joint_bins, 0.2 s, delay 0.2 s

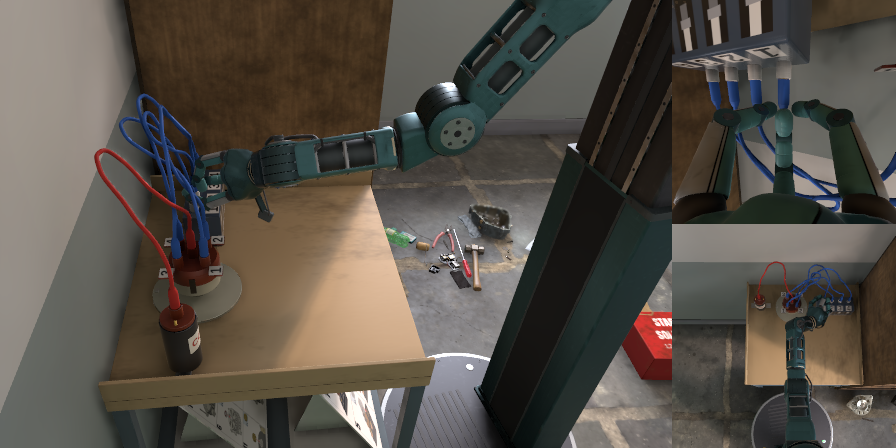R joints 9 26 55 -55 -66 2, 647 -229 140, 78 -50 -37, 62 63 46, 18, tips 0 -19 153, 17 10 153, 12 -7 130. Torso joints 838. Base. Camera 659 632 705, -26 -74 -62, -96 29 5

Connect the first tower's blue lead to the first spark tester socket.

128 128 128 128 128 128 0 128 135 125 120 124 120 128 128 128 128 128 128 128
